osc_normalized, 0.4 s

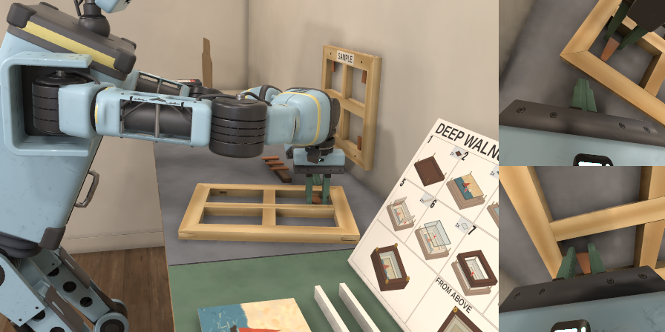R 586 -184 16, 0 -2 -100, -97 23 0, 23. L 622 -68 21, 7 -56 -82, -99 -13 0, 0. Base. Camera 205 -1249 459, 19 93 -30, 98 -20 1

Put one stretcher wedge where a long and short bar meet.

[0.017, 0.035, -0.006, -0.006, 0.004, -0.001, 0.78, -0.002, -0.014, -0.012, 0.000, 0.000, 0.000, 1.00, 0.000, 0.000, 0.000]
